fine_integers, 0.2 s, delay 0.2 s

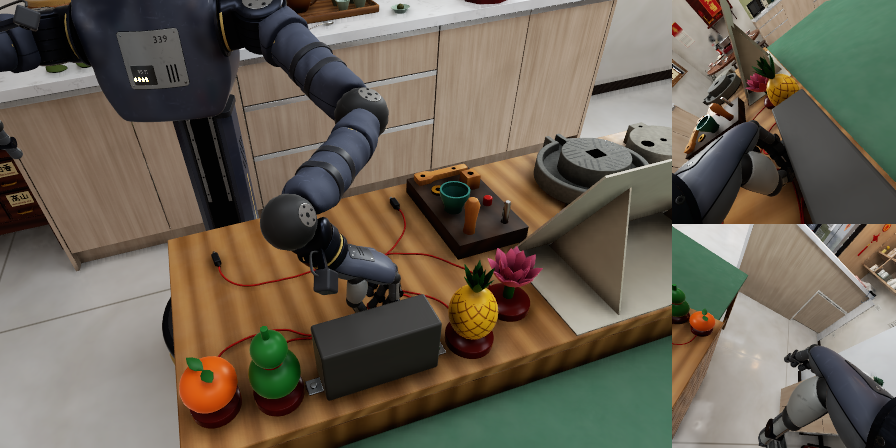R 558 -88 298, 0 0 -100, 100 0 0, 96, tips 15 -12 123, 21 106 124, 4 106 125, -13 107 122, -28 104 102. L 618 412 43, 8 2 -100, 29 -96 0, 8, tips 15 -36 124, 21 -58 126, 4 -58 125, -13 -52 121, -27 -53 109. Base. Camera 1112 387 629, -78 -4 -63, 1 100 -7
55811,-8804,29839,-22216,-22212,7,9600,1494,-1204,12306,2111,10564,12424,395,10632,12533,-1255,10668,12163,-2816,10435,10223,61800,41166,4282,-30983,-4526,-1257,757,1486,-3561,12391,2097,-5819,12562,389,-5817,12543,-1288,-5171,12113,-2716,-5331,10939,0,0,0

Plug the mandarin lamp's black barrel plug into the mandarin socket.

55794,-8790,29850,-22215,-22213,5,9600,1492,-1200,12307,2112,10562,12425,393,10631,12533,-1256,10666,12164,-2816,10434,10224,62587,41366,4333,-30977,-4506,-1299,0,1714,-5617,11602,1989,-4544,12037,404,-5141,12251,-1288,-5165,12115,-2709,-5325,10940,-8,0,1
